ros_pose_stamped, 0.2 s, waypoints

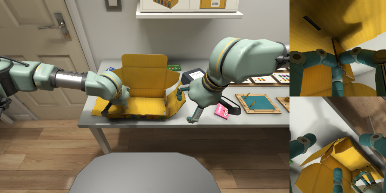R 403 -166 154, 26 7 -96, -29 96 -1, 77, tips 0 -47 147, 40 23 146, -40 23 146. L 540 105 36, 51 -6 -86, 7 100 -3, 1, tips 0 10 132, 5 -5 129, -7 -5 130. Base. Head 0 47. Camera 104 -1 529, 68 0 -73, 0 -100 0
right_pose: {position: {x: 0.4028, y: -0.1664, z: 0.1539}, orientation: {x: -0.146, y: 0.980, z: 0.015, w: 0.136}}
right_gripper: {position: 0.0770}
right_thumb: {thumb_x: 0.0000, thumb_y: -0.0466, thumb_z: 0.1466}
right_index: {index_x: 0.0401, index_y: 0.0233, index_z: 0.1464}
right_middle: {middle_x: -0.0401, middle_y: 0.0234, middle_z: 0.1463}
left_pose: {position: {x: 0.5396, y: 0.1046, z: 0.0355}, orientation: {x: 0.030, y: 0.964, z: -0.025, w: 0.264}}
left_gripper: {position: 0.0008}
left_thumb: {thumb_x: 0.0000, thumb_y: 0.0102, thumb_z: 0.1318}
left_index: {index_x: 0.0046, index_y: -0.0048, index_z: 0.1293}
left_middle: {middle_x: -0.0068, middle_y: -0.0049, middle_z: 0.1295}
base: {forward: 0.0000, left: 0.0000, turn_left: 0.000}
head: {pan: 0.000, tilt: 0.821}

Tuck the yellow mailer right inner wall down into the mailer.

right_pose: {position: {x: 0.4211, y: -0.2148, z: 0.1528}, orientation: {x: -0.117, y: 0.984, z: 0.035, w: 0.126}}
right_gripper: {position: 0.0872}
right_thumb: {thumb_x: 0.0000, thumb_y: -0.0519, thumb_z: 0.1466}
right_index: {index_x: 0.0446, index_y: 0.0257, index_z: 0.1464}
right_middle: {middle_x: -0.0445, middle_y: 0.0258, middle_z: 0.1463}
left_pose: {position: {x: 0.5388, y: 0.1053, z: 0.0300}, orientation: {x: 0.028, y: 0.965, z: -0.026, w: 0.259}}
left_gripper: {position: 0.0103}
left_thumb: {thumb_x: 0.0000, thumb_y: -0.0080, thumb_z: 0.1161}
left_index: {index_x: -0.0140, index_y: 0.0080, index_z: 0.1092}
left_middle: {middle_x: 0.0138, middle_y: 0.0080, middle_z: 0.1081}
base: {forward: -0.0001, left: -0.0001, turn_left: 0.000}
head: {pan: -0.002, tilt: 0.821}
